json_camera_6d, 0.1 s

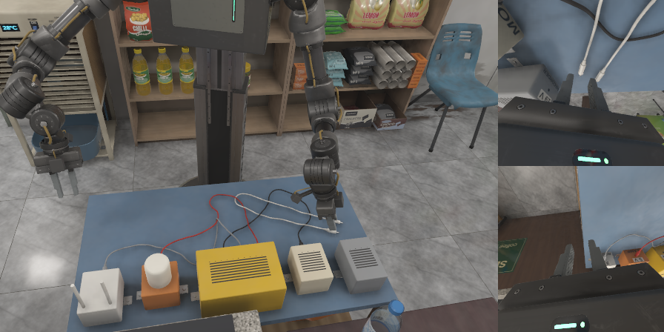R -508 72 1043, 6 92 38, 95 -17 26, 28. L 256 170 1134, 31 75 59, 22 -66 72, 28. Base. Camera 937, 6 -72 -69
{"right": {"position": [-0.508, 0.072, 1.043], "rotation": [-0.308, -0.346, 0.886, 0.949, -0.173, 0.263], "gripper": 0.028}, "left": {"position": [0.256, 0.170, 1.134], "rotation": [-0.925, 0.087, 0.371, 0.225, -0.661, 0.716], "gripper": 0.028}, "base": [0.000, 0.000, 0.000]}

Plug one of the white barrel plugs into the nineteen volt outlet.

{"right": {"position": [-0.508, 0.072, 1.043], "rotation": [-0.308, -0.346, 0.886, 0.949, -0.173, 0.263], "gripper": 0.029}, "left": {"position": [0.255, 0.172, 1.135], "rotation": [-0.924, 0.086, 0.373, 0.228, -0.660, 0.716], "gripper": 0.028}, "base": [0.000, 0.000, 0.000]}
